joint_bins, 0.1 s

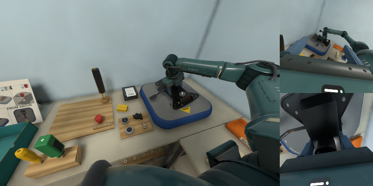R joints 94 60 -97 95 -106 100 35, 478 -413 206, -2 -39 -92, -2 -92 39, 68. L joints 43 54 7 116 -53 71 -11, 378 206 531, 25 -97 -7, -95 -25 16, 110. Torso joints 432. Base. Head -21 39. Camera 111 -32 571, 73 -27 -63, -35 -94 0

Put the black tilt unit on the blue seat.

124 127 128 111 134 115 115 136 129 128 127 128 128 128 128 255 127 128 128 128 128 128
